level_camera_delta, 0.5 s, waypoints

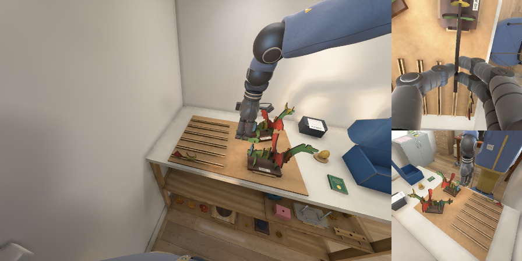R 206 394 446, 0 100 0, -28 0 -96, 0, tips 0 -12 175, 15 10 178, -15 9 177. Base. Camera 579, 0 64 77, 100 0 0

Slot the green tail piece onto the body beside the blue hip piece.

R500510500500500500500t500527485i500479490m500480490 B500500500
